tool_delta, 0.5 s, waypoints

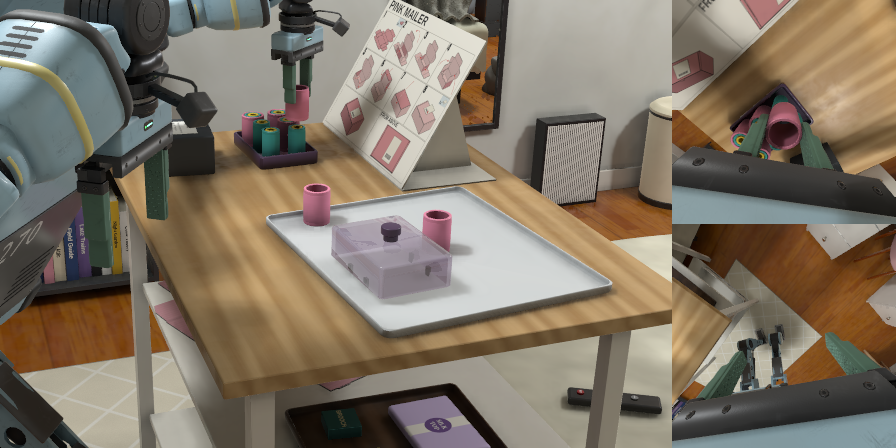R -188 409 960, 0 100 0, -28 0 -96, 110. L -61 562 1981, 1 100 0, -50 0 -87, 43. Base. Camera 698, 1 38 92, 100 -2 0

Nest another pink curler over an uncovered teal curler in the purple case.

R500501500 L495494502501500500497 B500500500
